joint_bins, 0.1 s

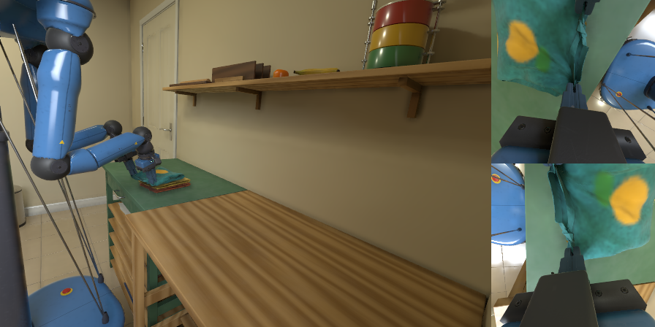R joints -10 -17 128 6 -93 -90, 378 -141 69, 28 15 -95, 94 16 31, 3. L joints -43 -11 124 -6 -94 -45, 353 -4 81, 32 -15 -94, -95 -9 -31, 3. Torso joints 697. Base. Camera -145 -1106 397, 76 61 -21, 64 -76 8

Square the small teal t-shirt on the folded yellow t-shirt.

127 127 128 128 128 129 50 128 127 128 128 128 128 7 128 128 128 128
